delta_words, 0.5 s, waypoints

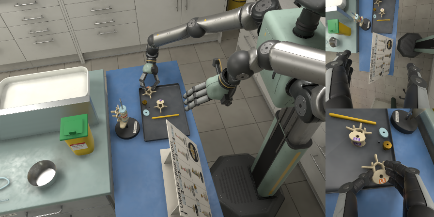R -136 1234 1111, -13 72 -68, -95 -29 -12, 27, tips 0 -24 145, 23 18 146, 0 21 146, -23 25 147. L 121 733 587, -28 93 23, 96 25 13, 126, tips 0 76 145, 23 -74 147, 0 -74 147, -23 -74 147. Base. Camera 1274, -3 79 61, 100 4 0

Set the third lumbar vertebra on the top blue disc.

R up 1 near 2 close 15t500506498i500500500m500497499r500492498 L right 0 B500500500
